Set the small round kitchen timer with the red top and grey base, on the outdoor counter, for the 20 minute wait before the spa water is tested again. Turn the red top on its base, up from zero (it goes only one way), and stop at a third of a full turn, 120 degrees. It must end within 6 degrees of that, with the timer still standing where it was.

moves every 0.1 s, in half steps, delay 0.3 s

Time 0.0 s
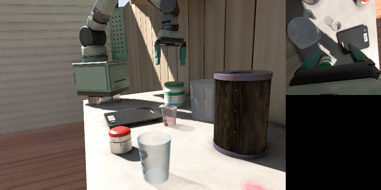C512 R528509438494596474403488480094e482401491

hold
R498500493497500494500
R494502483495500485500
R481504458487498472500
R465506428480498460500
R450506406474500455500
R445504399469500456500
R443506399471502466500
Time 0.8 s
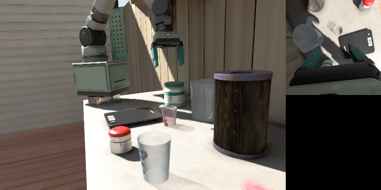C512 R526510431508594467402502480094e478399490

R435510398476504481500
R433516401491506498500
R430522404506508511488
R435526414518508519500
R441528425525506520500e395546405
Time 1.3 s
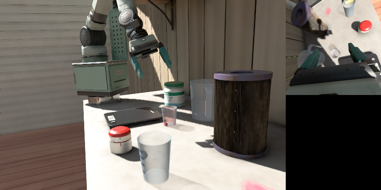C512 R509512404533578446406525478094e474401483

R443526432528506520500e412560418
R447536439536506519500e432584420
R440546432544508520500
R451552444542506516500
R458554457539504514500
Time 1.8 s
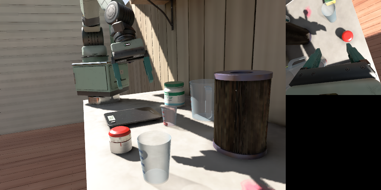C512 R493520382515592463401511488082e450412459

R472548472530504511500
R481540483522504509500
R492526490512502505500
R494514495
R497504497
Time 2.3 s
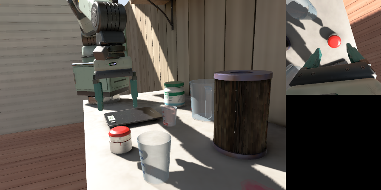C512 R482533371502600497400501495082e446445442

hold
hold
hold
R503508500
R503518500
R503532503
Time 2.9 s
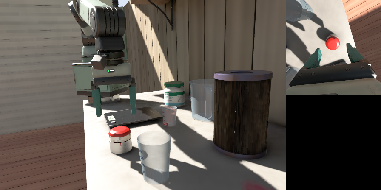C512 R481536370500600500400500496082e449453441

R503544503
R501548501500498500500
R500546500
R501540501
R501530501500500500490
